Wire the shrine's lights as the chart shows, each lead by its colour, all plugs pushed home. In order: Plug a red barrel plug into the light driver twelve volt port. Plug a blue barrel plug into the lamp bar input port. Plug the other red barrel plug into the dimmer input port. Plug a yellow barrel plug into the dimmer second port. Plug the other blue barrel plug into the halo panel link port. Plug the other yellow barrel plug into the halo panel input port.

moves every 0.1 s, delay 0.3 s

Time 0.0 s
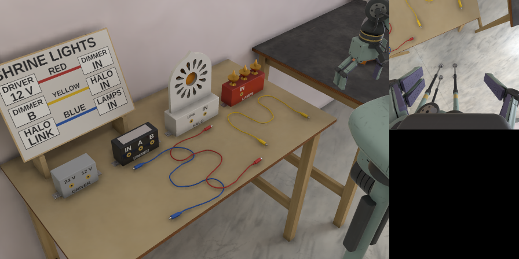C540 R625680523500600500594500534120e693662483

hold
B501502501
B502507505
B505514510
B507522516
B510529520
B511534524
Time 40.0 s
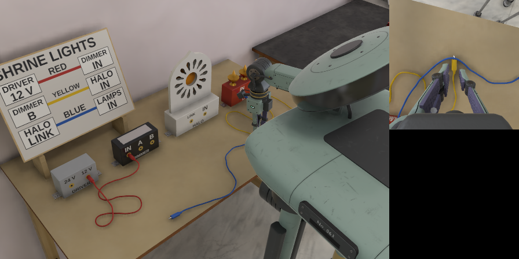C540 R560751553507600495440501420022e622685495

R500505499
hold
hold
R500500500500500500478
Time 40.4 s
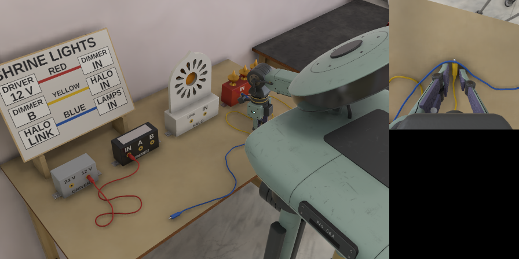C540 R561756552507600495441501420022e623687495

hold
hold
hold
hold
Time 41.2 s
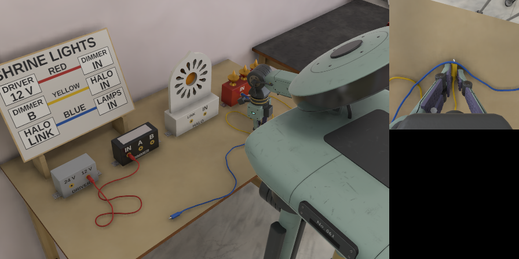C540 R561756552507600495441501420012e623687495

R487496510
R485489511
R487480509500499500500
R488470503500495500500
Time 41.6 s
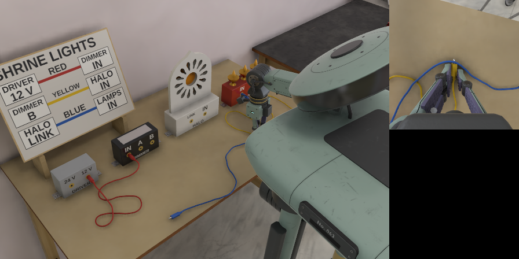C540 R559756553507600495441500420012e622687495

R486465497500488500500
R476473489500475500500e492491504
R465486482500462500500e488498509
R459497479500455500500e486504512
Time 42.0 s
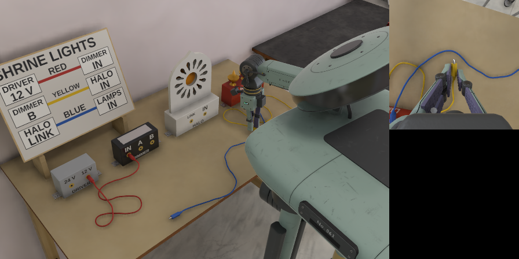C540 R554747556508600495444500417012e617684499

R459499479500455500500
R459500479499455500500
R458500478499454500500
R459500479500455501500
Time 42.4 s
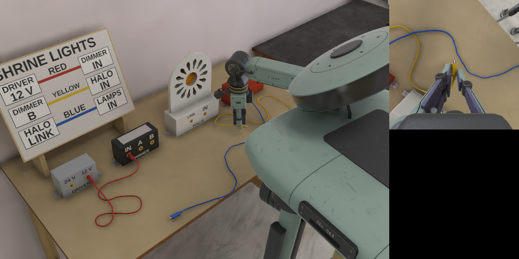C540 R540741549509600500494501400012e612682502

R459500479500455501500
R459500479500455500500
R459500479500455500500
R459500479500455500500
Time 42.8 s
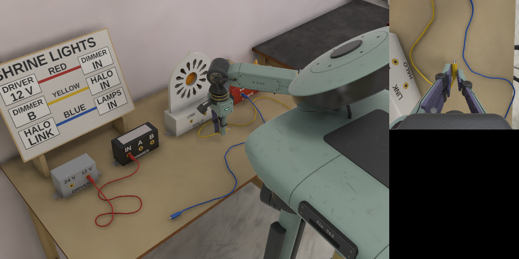C540 R523741540507600506556501417012e605683508

R459499479499454500500
R458500479499454500500
R459500479500455500500
R459500480500456501500
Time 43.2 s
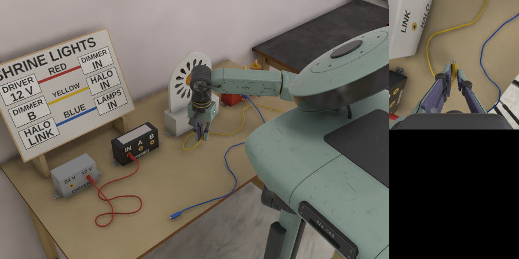C540 R505741532503600509595500467012e595685513

R460501481500457501500
R463504487500463500500
R468508493500471500500
R473511501500480500500
